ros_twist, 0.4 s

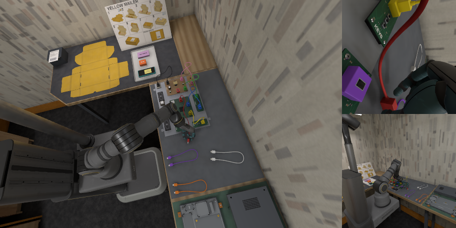R 502 50 22, -22 -52 -83, 92 -40 1, 14, tips 13 21 104, 13 59 105, 5 36 62. Base. Camera 461 -168 903, -2 41 -91, 97 -22 -12

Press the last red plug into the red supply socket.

twist: {linear: {x: 0.000, y: 0.000, z: -0.003}, angular: {x: 0.00, y: 0.00, z: 0.00}}
gripper: {position: 0.006}
thumb: {thumb_x: 0.000, thumb_y: 0.011, thumb_z: 0.000}
index: {index_x: 0.000, index_y: -0.011, index_z: 0.000}
middle: {middle_x: 0.000, middle_y: 0.000, middle_z: 0.000}
cmd_vel: {linear: {x: 0.000, y: 0.000}, angular: {z: 0.000}}
